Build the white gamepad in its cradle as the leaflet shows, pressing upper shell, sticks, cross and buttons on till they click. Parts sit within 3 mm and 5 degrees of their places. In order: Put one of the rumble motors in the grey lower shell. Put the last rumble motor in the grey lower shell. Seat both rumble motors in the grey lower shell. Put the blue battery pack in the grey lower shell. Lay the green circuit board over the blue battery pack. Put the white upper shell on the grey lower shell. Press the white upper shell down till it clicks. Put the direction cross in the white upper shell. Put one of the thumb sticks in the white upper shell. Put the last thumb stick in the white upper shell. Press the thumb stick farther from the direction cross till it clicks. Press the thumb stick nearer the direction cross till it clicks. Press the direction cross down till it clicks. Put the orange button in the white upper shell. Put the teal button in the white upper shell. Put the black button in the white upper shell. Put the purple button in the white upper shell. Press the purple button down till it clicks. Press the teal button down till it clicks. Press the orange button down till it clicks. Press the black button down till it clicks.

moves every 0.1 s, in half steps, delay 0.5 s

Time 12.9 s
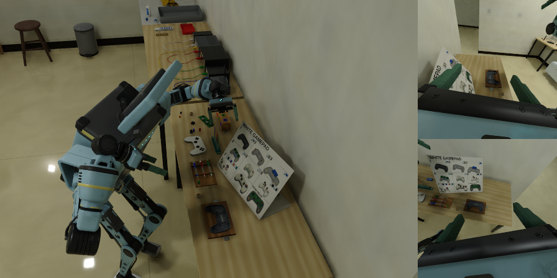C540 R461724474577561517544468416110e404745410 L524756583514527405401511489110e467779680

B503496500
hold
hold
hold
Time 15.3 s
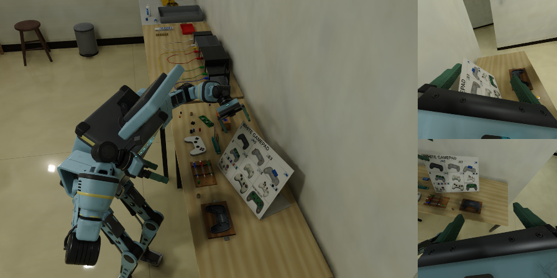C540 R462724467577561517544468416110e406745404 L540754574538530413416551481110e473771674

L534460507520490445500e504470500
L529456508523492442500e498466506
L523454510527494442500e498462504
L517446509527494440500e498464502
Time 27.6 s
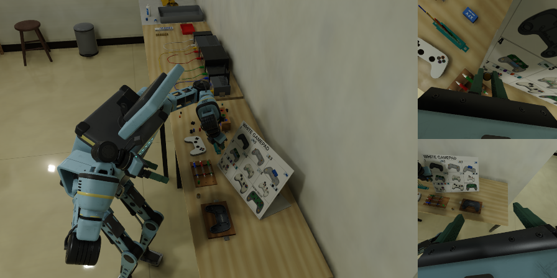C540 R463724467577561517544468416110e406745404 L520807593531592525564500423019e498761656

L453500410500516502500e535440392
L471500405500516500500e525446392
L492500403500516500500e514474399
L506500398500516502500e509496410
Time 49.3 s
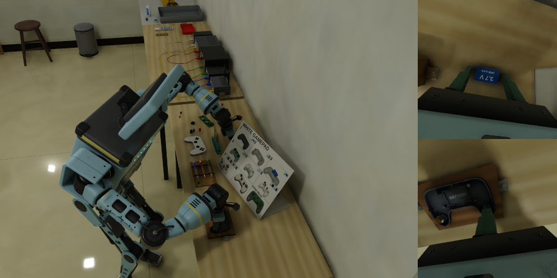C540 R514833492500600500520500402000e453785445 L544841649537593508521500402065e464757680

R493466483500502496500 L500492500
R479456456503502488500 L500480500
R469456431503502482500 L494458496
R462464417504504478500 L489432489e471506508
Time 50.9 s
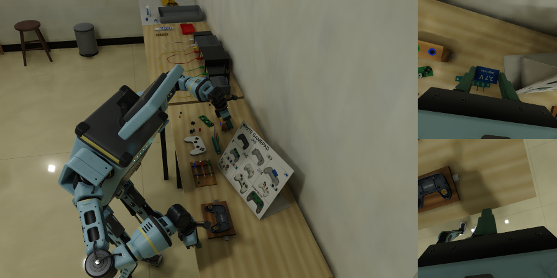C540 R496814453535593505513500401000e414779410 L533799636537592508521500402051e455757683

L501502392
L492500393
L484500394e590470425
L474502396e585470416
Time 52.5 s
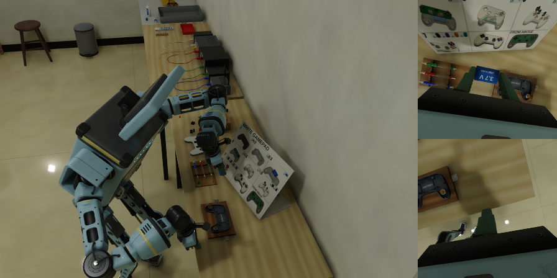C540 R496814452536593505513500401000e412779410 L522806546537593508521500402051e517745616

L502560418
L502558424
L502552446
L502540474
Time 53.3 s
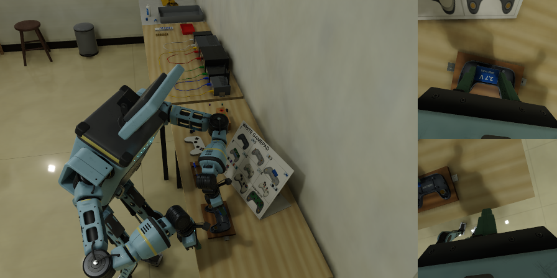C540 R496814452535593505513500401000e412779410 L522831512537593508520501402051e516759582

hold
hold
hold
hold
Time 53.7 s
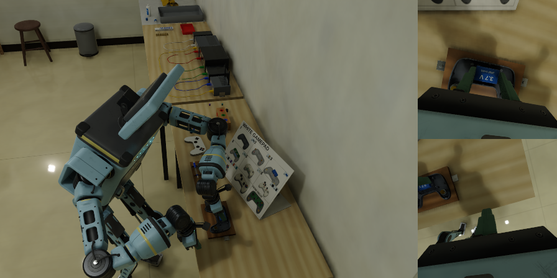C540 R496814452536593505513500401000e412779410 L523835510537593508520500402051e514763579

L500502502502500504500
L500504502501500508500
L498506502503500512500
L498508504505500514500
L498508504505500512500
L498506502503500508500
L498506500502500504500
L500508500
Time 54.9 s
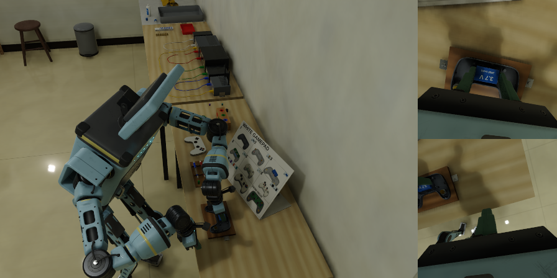C540 R496814452536593505513500401000e412779410 L522837511526596511520506402051e514764579

L502502498498500494500
L500504500495500486500e502492502
L500504502493500483500
L498504502495500486500
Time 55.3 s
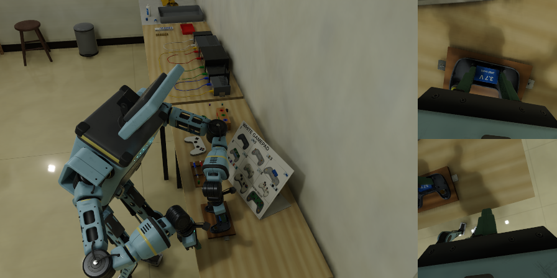C540 R496814452536593505513500401000e412779410 L523838510525596512519507402051e514765578

L498506504
L498504502498500498500
hold
hold
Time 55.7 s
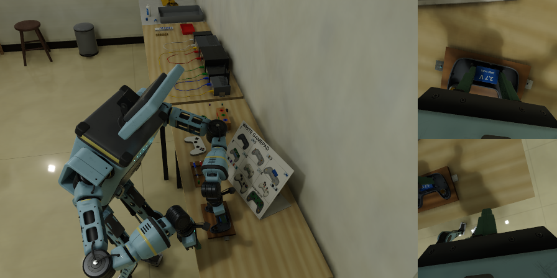C540 R496814452536593505513500401000e412779410 L523839510532594509520503402051e514764578

hold
L498502500500500500510
L498500502500500500508
hold
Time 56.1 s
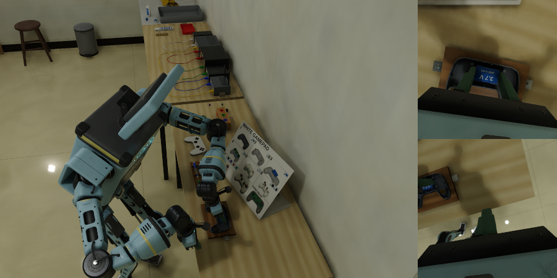C540 R496814452536593505513500401000e412779410 L523839510537593507520500402051e514764579

L500498500
L500486498
L500472504
L496454524500498500500
L492442550500496500500
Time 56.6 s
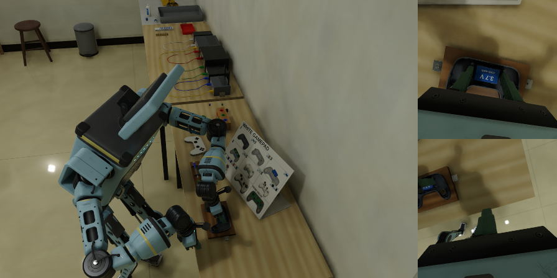C540 R496814452536593505513500401000e412779410 L522839511537593507520500402059e514764579

L490438571500496500500
L489440583502496500500
L487442589502494500500e509458583
L487442589500494502500e503458587
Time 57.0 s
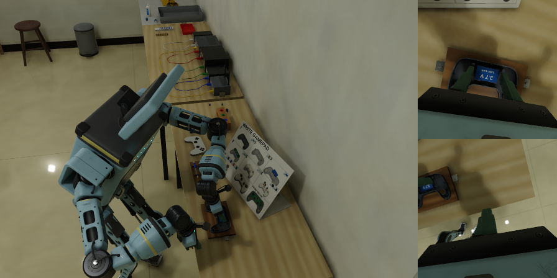C540 R496814452536593505513500401000e412779410 L522836511537593507520500402059e515763580

L487442591500494502500e497462588
L487442591502494500500
L487446591502494500500
L487450593502494500500
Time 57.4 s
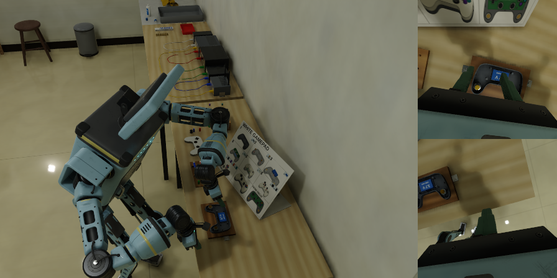C540 R496814453536593505513500401000e412779410 L520822527537592508523500403059e518753598

L488458599502494500500
L494468602502494500500e462486603
L516480600500494500500e451494609
L538490597500492500500e446504604
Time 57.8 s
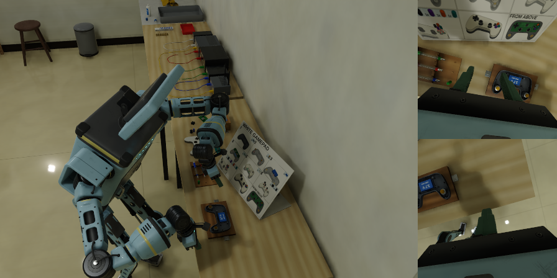C540 R496814453536593505513500401000e412779410 L517809547537593510527499404059e517745618

L544496600502492502500
L538496601502494500500
L530498603500496498500
L522500604500496498500
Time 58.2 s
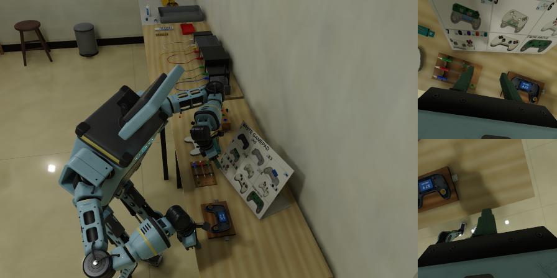C540 R496814452536593505513500401000e412778410 L515800569536593511531500405059e508743641

L514500607502494500500
L505500609502494500500
L497500608
L490500608500496500500
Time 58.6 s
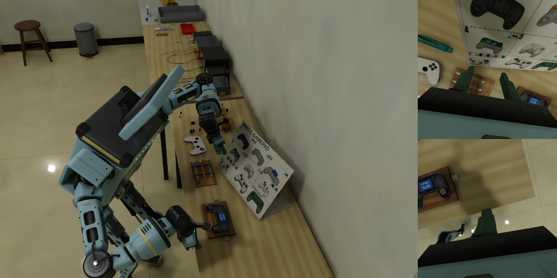C540 R496814452536593505513500401000e412779410 L524799590535593513536500407059e493747662

L480500607502494500500
L472500602502494498500e391528530
L464502599e386536521
L458502597500496500500
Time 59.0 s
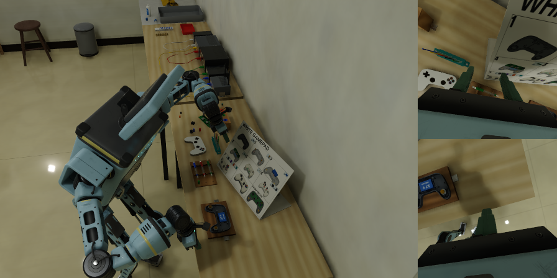C540 R496814452536593505513500401000e412779410 L526799614534593514539500408059e471753677

L450508594500494500500
L443518592502494500500
L439526583502494500500e391524485
L438538577502492500500e395524478
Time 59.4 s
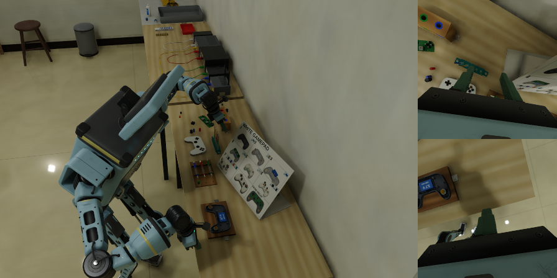C540 R496814452536593505513500401000e412779410 L521799637534593516542500409059e447760684

L446550572500494500500e404518474
L456558573500494500500e422514474
L470562580500494500500e446518476
L481560585500494500500e469512484
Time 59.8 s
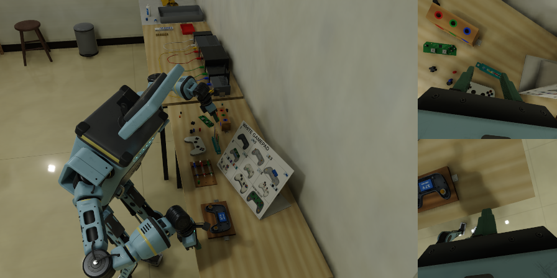C540 R496814452536593505513500401000e412779410 L509802657534593517545500411059e421765683

L487560587502494500500e480488494
L487558585502496500500e494464504
L490550581500496500500e503444510
L490548573500496500500e515448513
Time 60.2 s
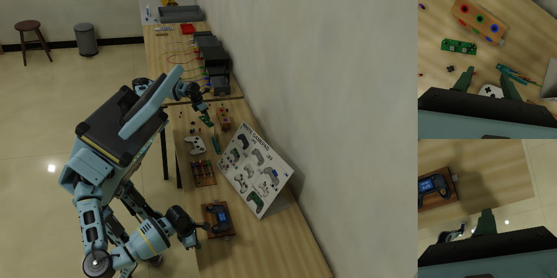C540 R496814452535593505513500401000e412779410 L498814673533593518549500413059e404770678

L492538554500496500500e511480507
L495520532e506500502
L497510514e502504500
Le502502500
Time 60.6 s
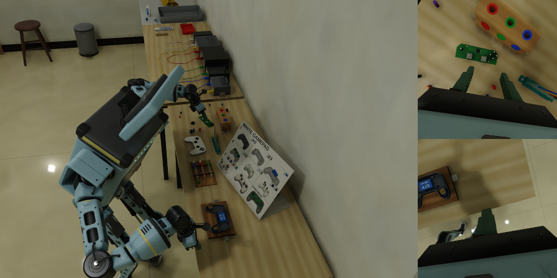C540 R496813452536593505513500401000e412779410 L495826692532593520552500415059e402763678

hold
L502498500
hold
hold
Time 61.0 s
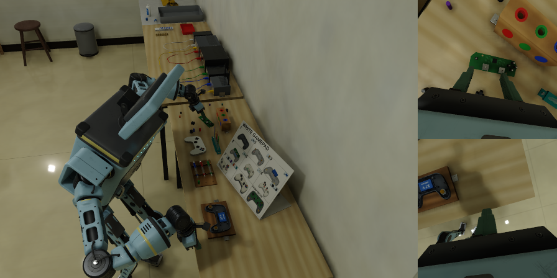C540 R496814452536593505513500401000e412778410 L493833703531593520554500416059e404760679

hold
L502506502
L506516504
L509526507
L511534507
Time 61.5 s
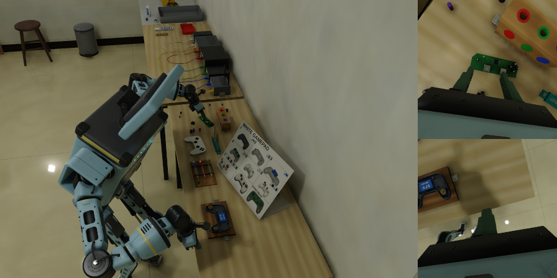C540 R496814452536593505513500401000e412779410 L493833703531593520554500416059e404760679

L509528507
L508520505
hold
hold
L496512504
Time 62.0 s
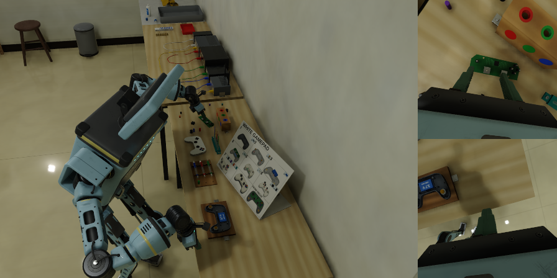C540 R496814452536593505513500401000e412779410 L495837704531593520554500416059e406761680

hold
hold
hold
hold
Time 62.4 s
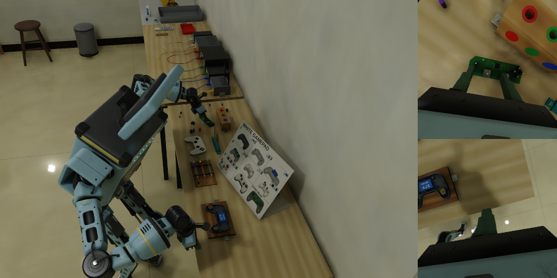C540 R496814452536593505513500401000e412779410 L497840705533592520554499416059e408763680

L496516502e504508500
L496518502e504508500
L496522504e504508500
L496524504
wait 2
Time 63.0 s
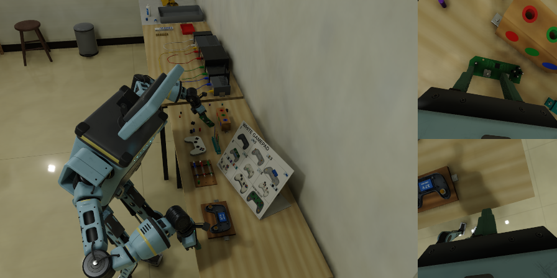C540 R496814452536593505513500401000e412779410 L497840705533592519554498416059e408763680

hold
hold
hold
hold
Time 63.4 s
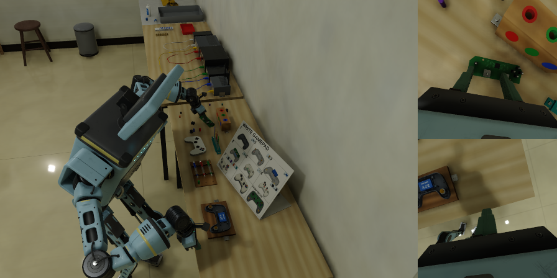C540 R496814452536593505513500401000e412779410 L497840705534592519554497416059e407764680

L496524502
hold
hold
L496524504504498506460
L496524504504498506460
L494524504503500508460
L492524503503500508468
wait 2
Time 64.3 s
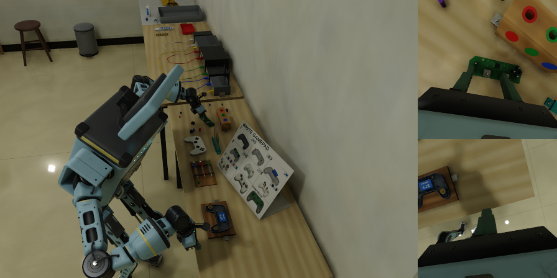C540 R496814452536593505513500401000e412779410 L497840704535592519554497416056e407764680

hold
hold
hold
L500508502
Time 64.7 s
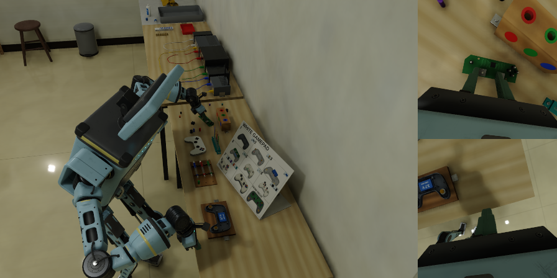C540 R496814452536593505513500401000e412779410 L497840704535592518554496416036e407764680

hold
L498508502502500502494
L498500502
L498488500
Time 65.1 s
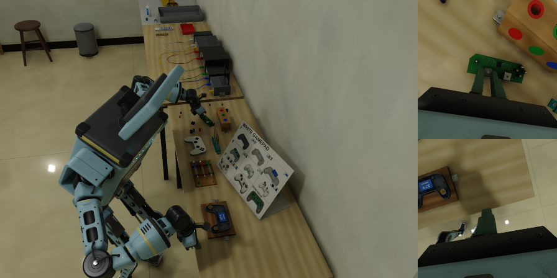C540 R496814452536593505513500401000e412779410 L496842705533592520555498416015e408764680

L501466492
L500438478500502500500e484478497
L499420464e478478494
L500414454500502500500
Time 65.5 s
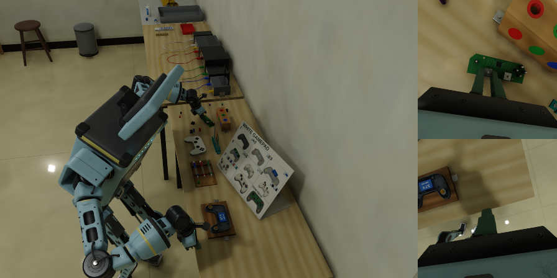C540 R496814452536593505513500401000e412779410 L496842705532592520555500416015e408764680

L500412448500504500500
L500412448e488474495
L500410448498504500500e492478495
L500410448498504500500e498476498
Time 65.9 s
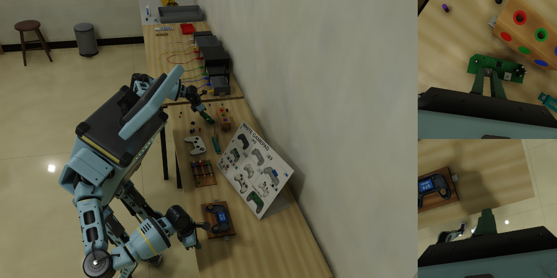C540 R496814452536593505513500401000e412779410 L496830700532593520554500416015e405760680

L502410448500504500500e502478502
L502414446500504502500e508478505
L501420436500504502500e516476505
L502432424498504500500e517484507
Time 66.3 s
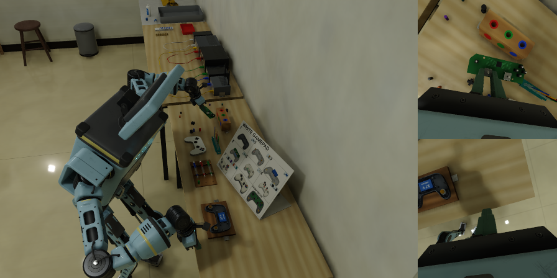C540 R496814453535593505513500401000e412779410 L496810689532593520552500414015e402754679

L512446419498506500500e539484513
L533464418498508500500e563486521
L551482416500508500500e590486523
L563494417500506500500e609492523
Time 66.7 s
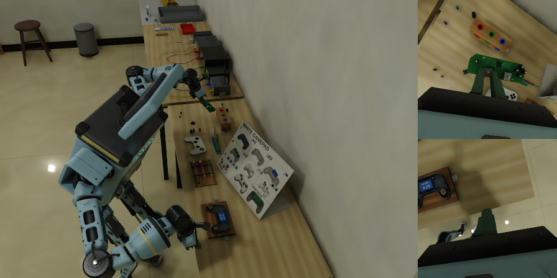C540 R496814452535593505513500401000e412778410 L497793679532593519549501413015e402750679

L563498417498506500500
L557500414
L551500408500504500500
L544500405500506500500
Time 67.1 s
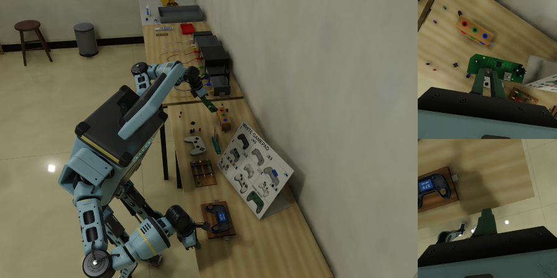C540 R496814452536593505513500401000e412779410 L503782659533593517545500411015e417745683

L536500403
L526500400498504500500
L518500397500504500500
L512500397500504500500
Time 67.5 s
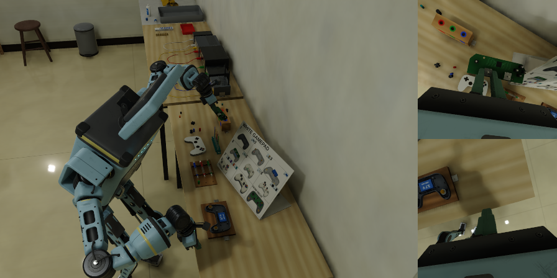C540 R496814453536593505513500401000e412779410 L516782639534593516542500409015e444745685

L502502394500504500500e614524431
L494500395498504500500
L486498397498504500500e591502419
L478502396500506502500e581484416
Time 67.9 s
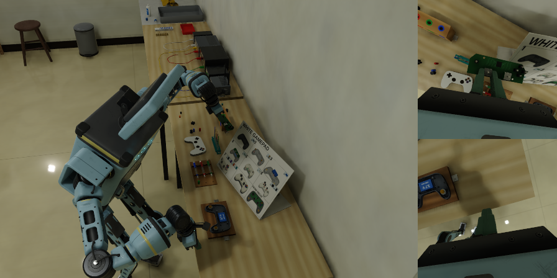C540 R496814453536593505513500401000e412779410 L522782617534593515539500408015e472750677

L470500397500506500500e571466411
L462500403500506500500e559454414
L455504406500506500500e549446414
L451510408498506502500e539438409
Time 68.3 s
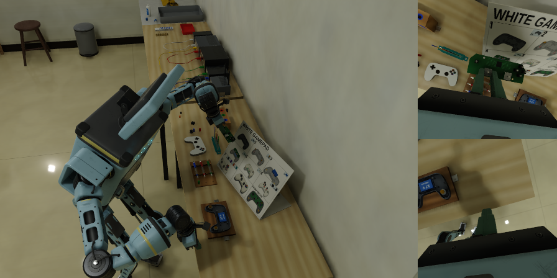C540 R496814452535593505513500401000e412779410 L521782595535593513536500407015e495754660

L463524409498506502500e527438410
L489538409500506502500e523452412
L511548413500506500500e521482413
L517560417498506500500
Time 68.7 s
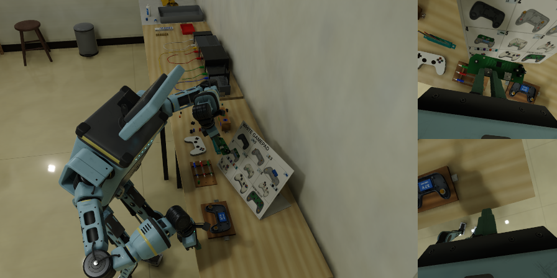C540 R496814452536593505513500401000e412779410 L513782573536592513532500405015e509744640

L516570423498506500500
L516572425498506500500
L516576427
L516576427498504500500
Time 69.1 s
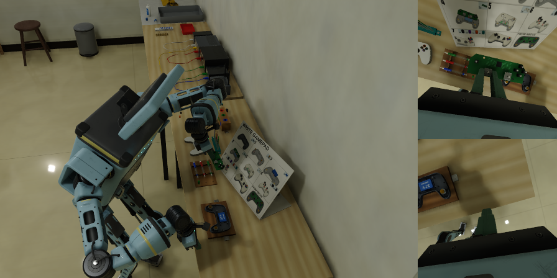C540 R496814452536593505513500401000e412779410 L510790553536592511528501404015e514735620

L516574427498506500500e501540434
L516574427
L515572431498504500500
L515570439498504500500e492558449
